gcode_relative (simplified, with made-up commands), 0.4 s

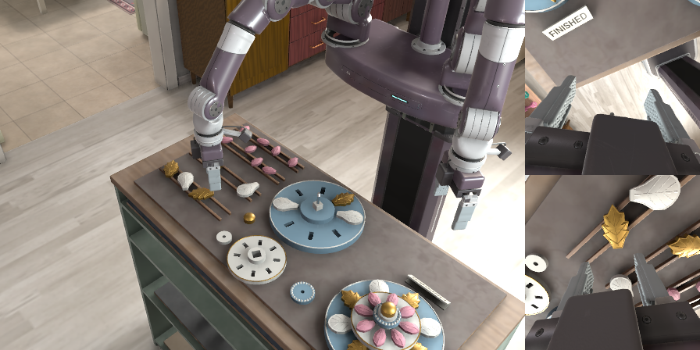R 556 -170 958, -2 0 -100, -52 -86 1, 57. L 294 327 1041, 0 0 -100, -58 -81 0, 94. Base. Camera 1132 648 1834, -51 -56 -66, -74 67 0

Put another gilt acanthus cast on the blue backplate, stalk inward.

T1 G91 G1 X20.5 Y-23.1 Z-15.3 A0.0 B0.1 C-1.6 S57.0
T2 G91 G1 X0.1 Y-0.3 Z0.1
